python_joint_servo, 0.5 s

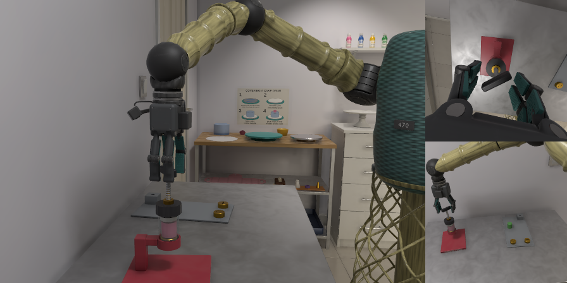R joints 117 17 42 69 131 68 81, 930 -134 248, 0 -1 -100, -75 -67 0, 69. Torso joints 663. Camera 1332 583 448, -58 -80 -16, -81 59 1
arm.servo_j([2.050, 0.295, 0.728, 1.208, 2.290, 1.184, 1.406])
arm.gripper.move(0.069)
torso.move(0.663)

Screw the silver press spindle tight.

arm.servo_j([1.977, 0.359, 0.896, 1.206, 2.132, 1.267, 0.417])
